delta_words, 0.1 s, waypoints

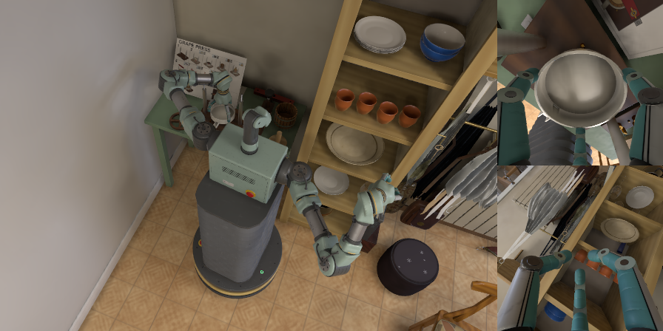R 591 1202 710, 59 56 59, -76 11 65, 30, tips 0 -23 147, 20 11 147, -20 11 147. L -47 1623 1415, -1 100 0, 53 1 85, 132, tips 0 75 147, 64 -36 148, -64 -36 148. Base. Camera 1713, 5 84 55, 100 -6 0

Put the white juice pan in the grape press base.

R right 0 tipaway 0 open 1t500500500i500501500m500501500 L left 1 down 11 near 2 tipaway 0 close 15t500487502i481510503m518510503 B501500500
